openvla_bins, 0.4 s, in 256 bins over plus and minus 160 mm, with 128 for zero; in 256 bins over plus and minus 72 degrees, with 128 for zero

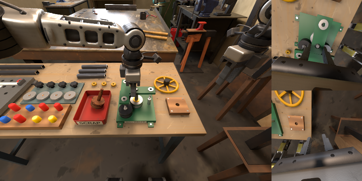R 324 -38 388, 0 70 72, 96 -21 21, 36. L -9 -3 448, 0 70 71, 1 71 -70, 38. Base. Head 0 46. Camera 1233, 0 -70 -72

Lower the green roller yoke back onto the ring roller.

128 128 128 128 128 128 84 128 133 134 128 128 128 64 128 128 128 128 128
